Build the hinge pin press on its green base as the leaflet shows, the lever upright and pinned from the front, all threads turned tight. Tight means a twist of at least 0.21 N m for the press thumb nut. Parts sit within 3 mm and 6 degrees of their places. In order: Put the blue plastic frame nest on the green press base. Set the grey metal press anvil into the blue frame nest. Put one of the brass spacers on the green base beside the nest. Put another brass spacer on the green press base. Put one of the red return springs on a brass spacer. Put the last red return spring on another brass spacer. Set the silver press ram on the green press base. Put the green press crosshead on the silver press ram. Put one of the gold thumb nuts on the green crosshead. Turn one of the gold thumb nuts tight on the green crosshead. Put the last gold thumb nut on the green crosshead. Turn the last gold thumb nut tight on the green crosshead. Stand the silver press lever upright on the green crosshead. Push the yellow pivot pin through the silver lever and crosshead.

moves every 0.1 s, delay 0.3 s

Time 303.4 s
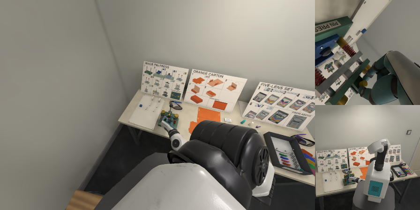C551 R524656356527500596407526526005t516533624i517560626m507545563r490543556l478541551e588614260 E459551

Rm500500505r500497504
R497498494m500501504r500498504l500500502
R495498486t500499500i500501500
R493499479t500497500i500503500m500500502r500500502
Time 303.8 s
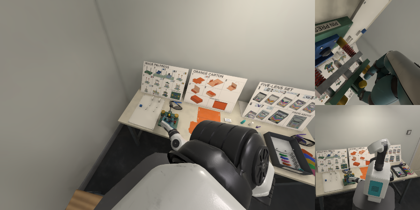C551 R523656356527500596407526526013t515528624i515566626m507544568r490542560l478540555e587614260 E459551

R491499476t500499500i500501500m500500502r500500502l501500502
R491499478t500494500i500505500
R493499482t500499500i500501500m500499501r500501501
R494499486t500492500i500508500l500500501
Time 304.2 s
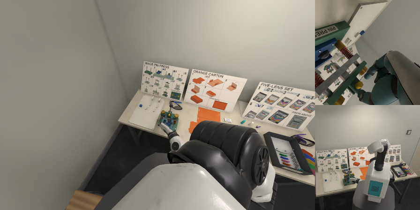C551 R522656351527500596407526526015t515526624i515568626m507545572r490540564l478540557e586614255 E459551

R494499488t500499500i500501500m500499501
R495499489t500492500i500507499
R495499491
R497499494
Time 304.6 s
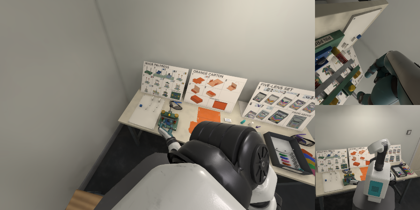C551 R520656343527500596407526526021t515522624i515572626m507544573r490540566l479540559e584614247 E459551

hold
hold
hold
R498499500
